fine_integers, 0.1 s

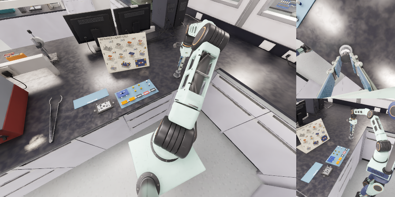R 543 -407 971, 0 1 -100, 91 -42 -1, 31. Base. Camera -14 109 1529, 52 -20 -83, -37 -93 0
54254,-40744,97135,-26422,-16814,-80,3078,0,0,0

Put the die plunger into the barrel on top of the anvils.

54254,-40744,95935,-26426,-16814,-64,2143,2,3,0
